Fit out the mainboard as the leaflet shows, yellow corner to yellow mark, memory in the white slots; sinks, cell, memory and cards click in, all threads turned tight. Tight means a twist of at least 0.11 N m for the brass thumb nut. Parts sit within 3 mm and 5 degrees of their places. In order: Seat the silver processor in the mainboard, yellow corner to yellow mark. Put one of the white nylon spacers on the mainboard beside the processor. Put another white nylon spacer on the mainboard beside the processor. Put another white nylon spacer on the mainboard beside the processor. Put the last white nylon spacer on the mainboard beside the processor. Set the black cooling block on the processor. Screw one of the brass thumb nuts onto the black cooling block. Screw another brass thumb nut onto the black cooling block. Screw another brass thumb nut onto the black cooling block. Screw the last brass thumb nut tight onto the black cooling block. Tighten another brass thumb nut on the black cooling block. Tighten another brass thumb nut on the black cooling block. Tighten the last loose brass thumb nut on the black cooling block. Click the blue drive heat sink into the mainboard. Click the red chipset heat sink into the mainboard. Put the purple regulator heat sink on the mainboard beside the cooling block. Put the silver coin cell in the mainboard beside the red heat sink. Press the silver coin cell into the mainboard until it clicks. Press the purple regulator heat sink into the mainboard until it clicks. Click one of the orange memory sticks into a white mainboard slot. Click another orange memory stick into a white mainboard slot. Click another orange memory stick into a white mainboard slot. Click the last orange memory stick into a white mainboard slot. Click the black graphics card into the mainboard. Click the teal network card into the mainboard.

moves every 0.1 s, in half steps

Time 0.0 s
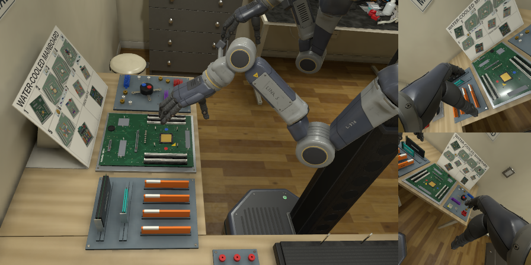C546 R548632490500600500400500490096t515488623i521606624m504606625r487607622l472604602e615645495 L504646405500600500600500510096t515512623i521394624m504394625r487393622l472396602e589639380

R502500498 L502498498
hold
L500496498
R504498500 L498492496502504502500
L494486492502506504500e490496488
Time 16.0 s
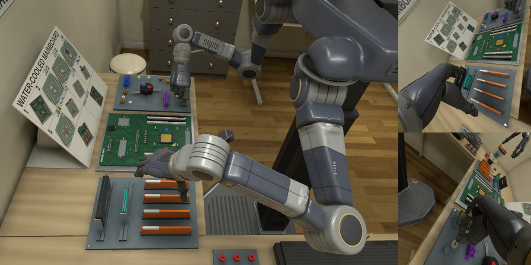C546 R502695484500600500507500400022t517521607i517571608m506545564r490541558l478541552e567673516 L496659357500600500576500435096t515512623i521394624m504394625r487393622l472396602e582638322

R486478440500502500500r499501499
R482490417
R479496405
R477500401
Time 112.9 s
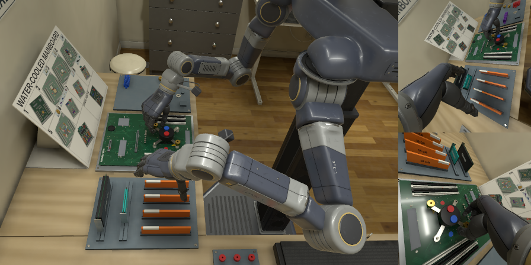C546 R483696441500600500435500424017t515524625i515568625m506544574r490540566l478539560e553674504 L496659357500600500576500435096t515512623i521394624m504394625r487393622l472396602e583638322

R521498545t503504499
R483498533t499501500
R469500535
R465500539
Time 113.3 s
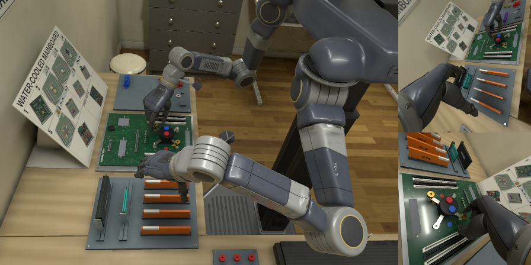C546 R481695447500600500435500424019t516526624i515575626m506544574r490540566l478539560e558675503 L496659356500600500576500435096t515512623i521394624m504394625r487393622l472396602e582638322

R454502503i499493499
R453500455i500494499
R483498452t499500500i500498500
R521498469
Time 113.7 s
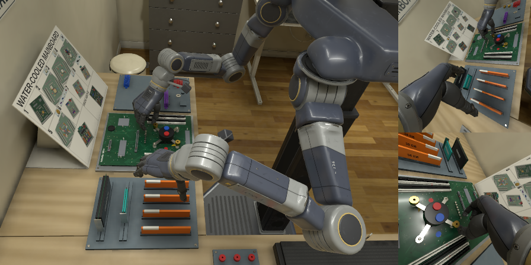C546 R474696441500600500434500425016t513525624i515568626m506544574r490540566l478539560e547672506 L495659357500600500576500435096t515512623i521394624m504394625r487393622l472396602e582638322

R535498471i500501500
R537498469t505500501
R552500502t512503501
R559500540t515510500
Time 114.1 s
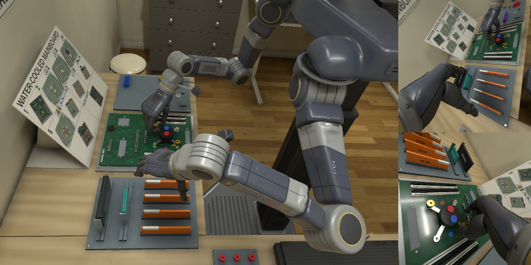C546 R483696441500600500435500424018t515523625i515569625m506544574r490540566l478539560e554674504 L496659357500600500576500435096t515512623i521394624m504394625r487393622l472396602e583638322

R523498545t505505499
R483498533t499501500e486496514
R469500533t497499500
R465500539
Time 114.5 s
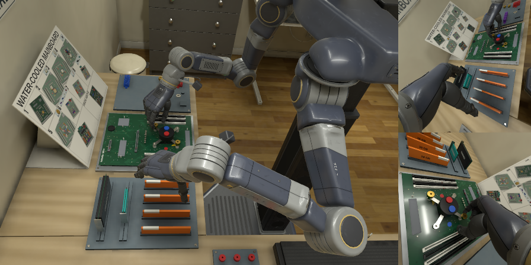C546 R481695447500600500435500424019t516526625i516575626m506544574r490540566l478539560e558675504 L496659356500600500576500435096t515512623i521394624m504394625r487393622l472396602e582638322

R454502503i498493499
R451500457i499494499
R483498452i500498500
R521498467
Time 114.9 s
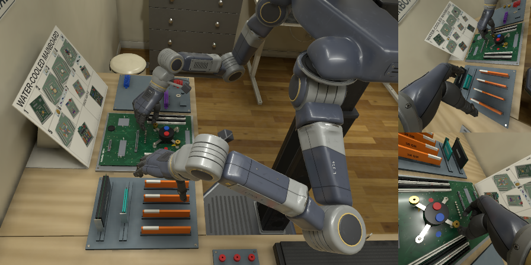C546 R474696441500600500434500425016t513525624i515568625m506544574r490540566l478539560e547672507 L495659357500600500576500435096t515512623i521394624m504394625r487393622l472396602e582638322

R535498471
R539498469t505501500
R552500502t511505500
R555498542t512511500
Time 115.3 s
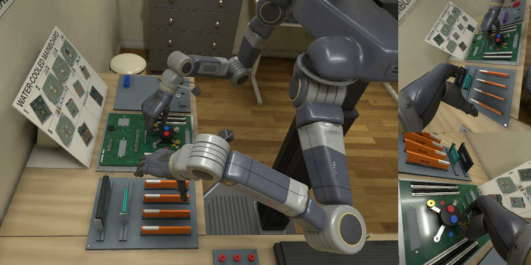C546 R485695442500600500434500425016t516525624i515568626m506544574r490540566l478539560e559675503 L496659357500600500576500435096t515512623i521394624m504394625r487393622l472396602e583638322

R521498547t503504500
R483500533t499500500
R469500533
R465500539
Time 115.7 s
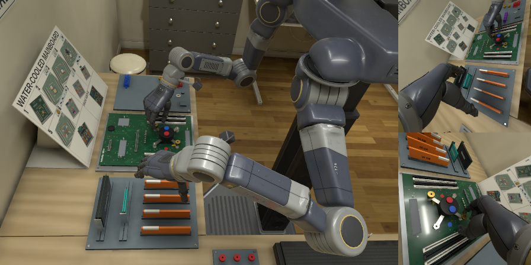C546 R481695447500600500435500424019t516526624i515575627m506544574r490540566l478539560e558675503 L496659356500600500576500435096t515512623i521394624m504394625r487393622l472396602e582638322

R452502505
R451500457i500494499
R485496452i500499500
R523498467
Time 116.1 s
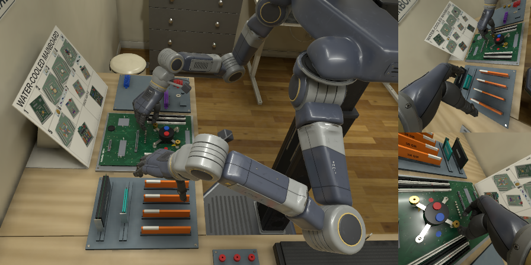C546 R475696441500600500434500425016t513525624i515568626m506544574r490540566l478539560e547672506 L495659357500600500576500435096t515512623i521394624m504394625r487393622l472396602e582638322

R535498471
R533498469
R524500497t511504500
R511500532t512511500
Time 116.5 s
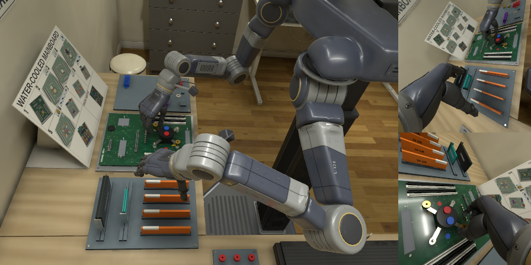C546 R480696440500600500434500424019t515523625i515569626m506544574r490540566l478539560e551673504 L496659357500600500576500435096t515512623i521394624m504394625r487393622l472396602e582638322

R503500534t507509499e518504507
Rt500502500
Rt497499500
hold
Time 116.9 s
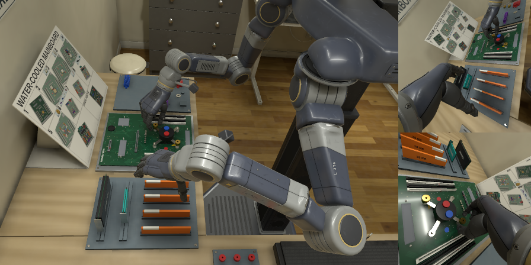C546 R480696443500600500434500425015t516526624i515569626m506544574r490540566l478539560e553674505 L496659357500600500576500435096t515512623i521394624m504394625r487393622l472396602e582638322

R502498502
hold
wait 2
R528500507
R548500513
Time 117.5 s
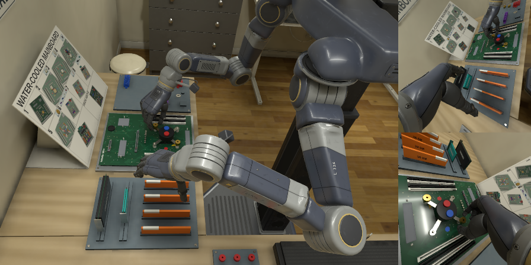C546 R482696443500600500434500424015t515526624i515569626m506544574r490540566l478539560e556675504 L496659357500600500576500435096t515512623i521394624m504394625r487393622l472396602e582638322

R522498515
R485498518i500498499
R469500529
R463500537
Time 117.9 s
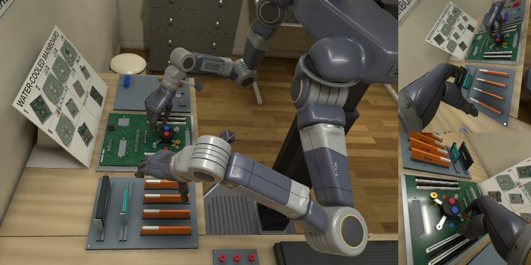C546 R483695445500600499436500423018t515526624i517574626m506544574r490540566l478539560e558675504 L496659356500600500576500435096t515512623i521394624m504394625r487393622l472396602e582638322

R448500507i498494499
R449500459i499492499
R483498452i500498500
R523498467
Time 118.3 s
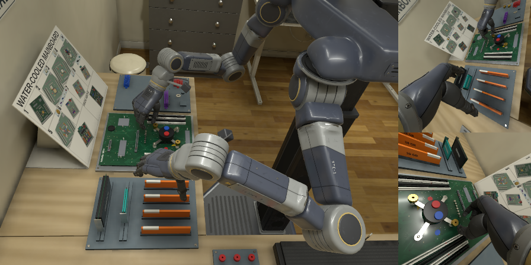C546 R474696442500600500435500424015t515526624i515568625m506544574r490540566l478539560e547672507 L495659357500600500576500435096t515512623i521394624m504394625r487393622l472396602e582638322

R535498471
R537498469
R546498501t511504500
R547498541t512510500
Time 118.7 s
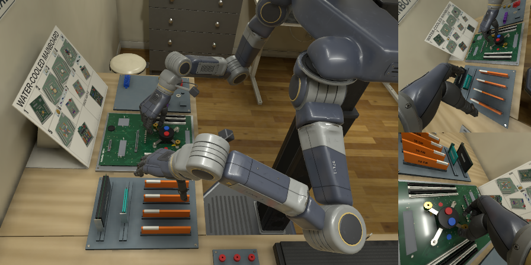C546 R481696439500600500435500424018t514523625i515568625m506544574r490540566l478539560e553674504 L496659357500600500576500435096t515512623i521394624m504394625r487393622l472396602e582638322

R519500547t503503500
R489500532t499500500
R475500529
R467500531
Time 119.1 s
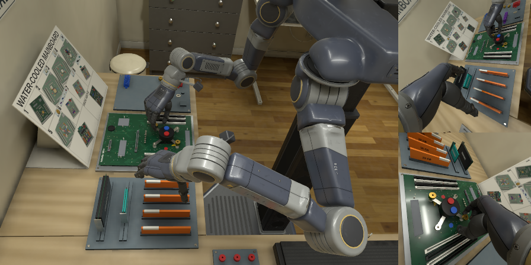C546 R482695445500600499435499424019t516525624i516574626m506544574r490540566l478539560e558675503 L496659356500600500576500435096t515512623i521394624m504394625r487393622l472396602e582638322

R460502501t499500500i499493499
R459500463i499494499
R485498458i500499500
R515498472
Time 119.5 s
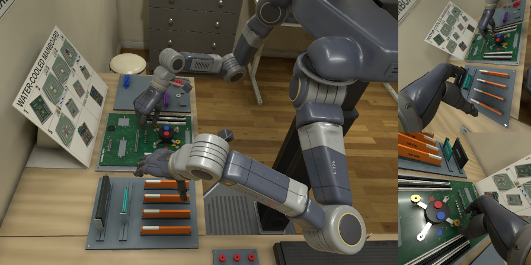C546 R475696442500600500434500424016t514525624i515568625m506544574r490540566l478539560e548673506 L496659357500600500576500435096t515512623i521394624m504394625r487393622l472396602e582638322

R529498475e508502498
R533498477
R542500507t509506500
R545500539t508509499
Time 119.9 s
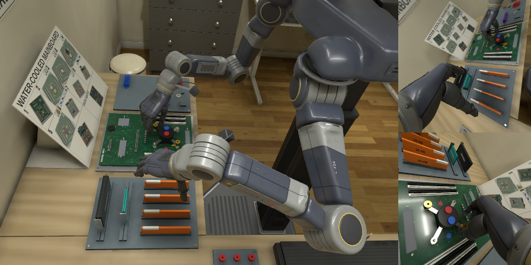C546 R481696440500600500435500424018t514523625i515568626m506544574r490540566l478539560e553674505 L496659357500600500576500435096t515512623i521394624m504394625r487393622l472396602e582638322

R519498541t502503500
R489498528t499500500
R475500529t498499500
R469502531i499497499
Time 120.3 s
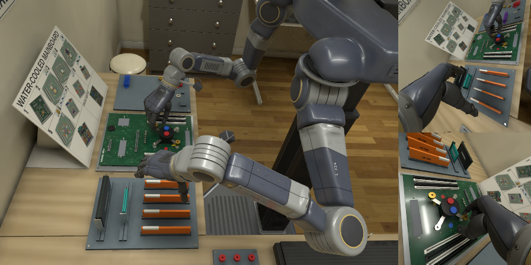C546 R482696445500600499435499424018t516526624i516574626m506544574r490540566l478539560e558675504 L496659356500600500576500435096t515512623i521394624m504394625r487393622l472396602e582638322

R462502501i499493499
R461500463i500494499
R485496458i500499500
R513496472
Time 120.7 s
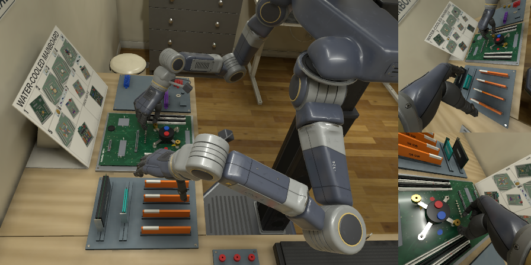C546 R475696442500600500434500425016t514524624i515568625m506544574r490540566l478539560e548672507 L496659357500600500576500435096t515512623i521394624m504394625r487393622l472396602e582638322

R527498475
R529500475t505503500
R520498501t508507500
R509498530t508510499
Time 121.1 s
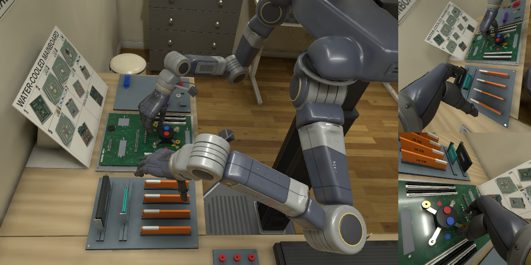C546 R479696439500600500435500424019t514522625i515568625m506544574r490540566l478539560e551673505 L496659357500600500576500435096t515512623i521394624m504394625r487393622l472396602e582638322

R503500530t504507499
Rt500501500
Rt498498500
hold
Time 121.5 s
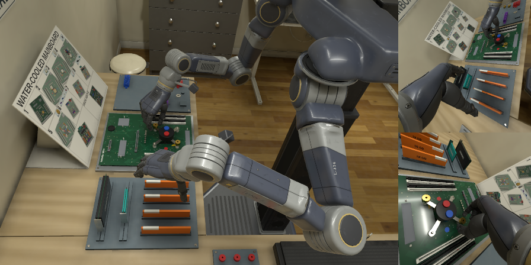C546 R480696443500600500434500425014t517527624i515568625m506544574r490540566l478539560e554674505 L496659357500600500576500435096t515512623i521394624m504394625r487393622l472396602e582638322

R502498502
Rt499499500
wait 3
R500500504
hold
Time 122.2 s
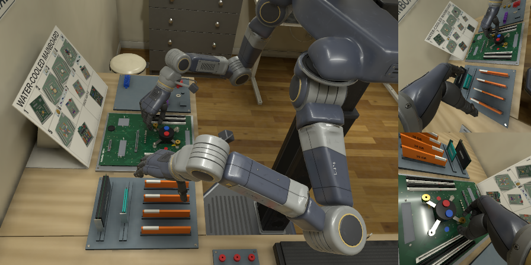C546 R479696443500600500434500425016t515525624i515568625m506544574r490540566l478539560e553674505 L496659357500600500576500435096t515512623i521394624m504394625r487393622l472396602e582638322

hold
hold
R502482502
R502464502
R502458502
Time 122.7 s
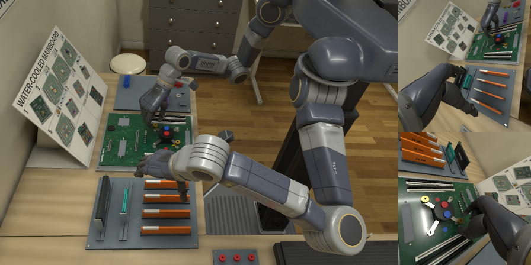C546 R479692443500600500434500425016t515525624i515568625m506544574r490540566l478539560e551674506 L496659357500600500576500435096t515512623i521394624m504394625r487393622l472396602e582638322

R502462502
R502476500
hold
hold
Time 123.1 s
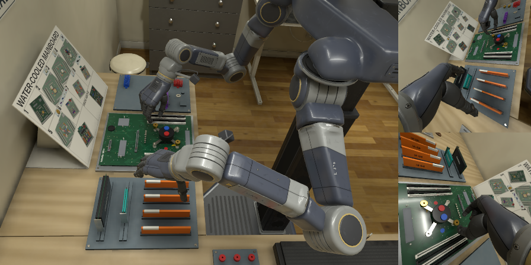C546 R479687443500600500434500425016t515525624i515568625m506544574r490540566l478539560e548672506 L496659357500600500576500435096t515512623i521394624m504394625r487393622l472396602e582638322

hold
Re490494516
Re483486533
Re477482541
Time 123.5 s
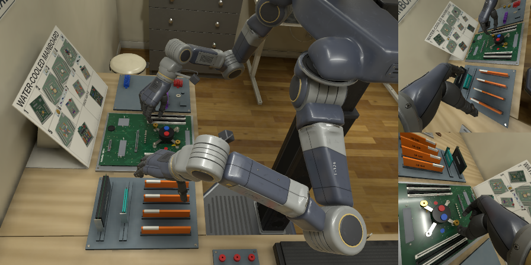C546 R480687443500600500434500424016t515525624i515568625m506544574r490540566l478539560e546671510 L496659357500600500576500435096t515512623i521394624m504394625r487393622l472396602e582638322

Re473478543
Re471474545
Re469470547
Re467466545
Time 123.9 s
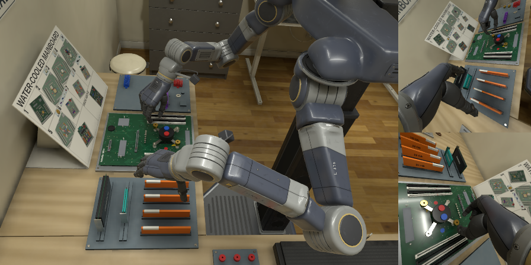C546 R480687443500600500434500425016t515525624i515568625m506544574r490540566l478539560e540666520 L496659357500600500576500435096t515512623i521394624m504394625r487393622l472396602e582638322

Re477474531
hold
hold
R502492514500496500500t500501500i500499500
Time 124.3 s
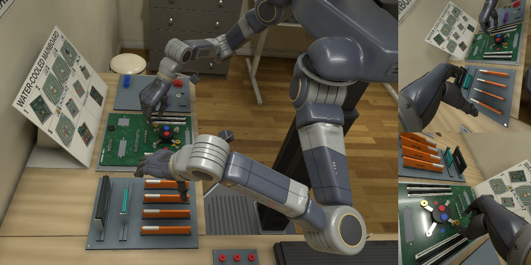C546 R480687443500600500435500424016t515525624i515568625m506544574r490540566l478539560e537662524 L496659357500600500576500435096t515512623i521394624m504394625r487393622l472396602e582638322

R503486530500490500500t500504499i500495499
R506490562500478500500t499500500i500499500
R509496594500466500500t500500501
R507498608498460500500t500499501
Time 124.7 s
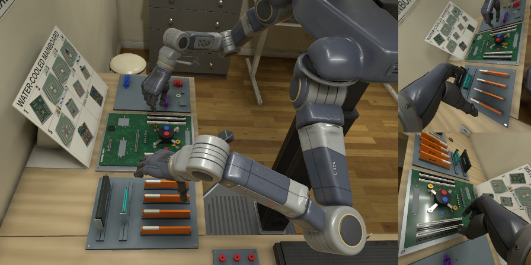C546 R481685459500600500451500413014t515526624i515567625m506544574r490540566l478539560e543661531 L496659357500600500576500435096t515512623i521394624m504394625r487393622l472396602e582638322

R507500608500460500500e532474553
R509500608500460500500
R509500608500460498500
R507500608500460498500
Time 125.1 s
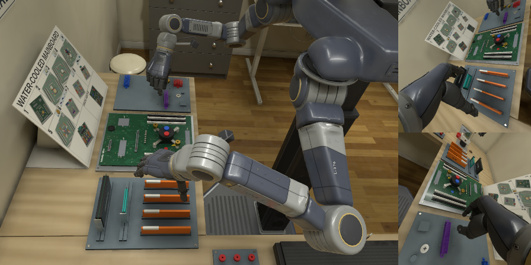C546 R482685482500600499479499402014t515526625i515567625m506544574r490540566l478539560e550655541 L496659357500600500576500435096t515512623i521394624m504394625r487393622l472396602e582638322

R507498608502460500500
R509498606502460500500e499464534
R507500606500460500500e493462532
R507502604500460500500e489462528
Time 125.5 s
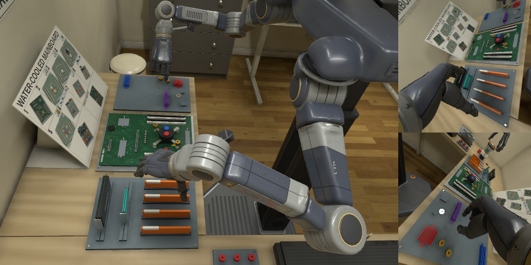C546 R484685506500600499509499400014t515526625i515567625m506544574r490540566l478539560e550648548 L496659357500600500576500435096t515512623i521394624m504394625r487393622l472396602e582638322

R507504596500464500500e485464522
R506514568502476500500
R505530536502488500500
R502540512502494500500
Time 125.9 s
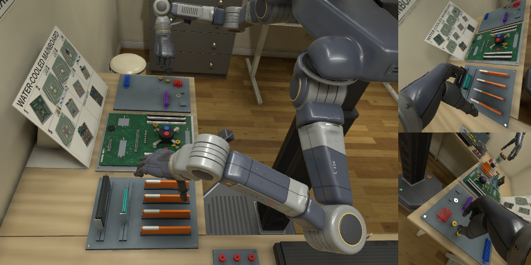C546 R484690519500600499524499403014t515526625i515567625m506544574r490540566l478539560e549644551 L496659357500600500576500435096t515512623i521394624m504394625r487393622l472396602e582638322

R502540502
R502534498
R502524498
R502512500
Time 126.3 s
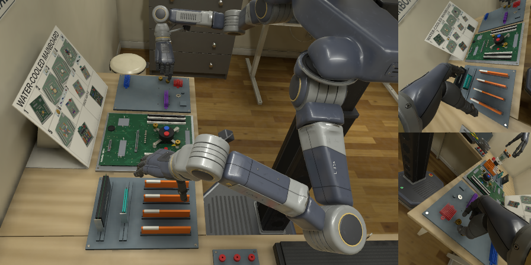C546 R484697519500600500525500403014t515526625i515567625m506544574r490540566l478539560e549646549 L496659357500600500576500435096t515512623i521394624m504394625r487393622l472396602e582638322

hold
hold
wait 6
R502498498
hold
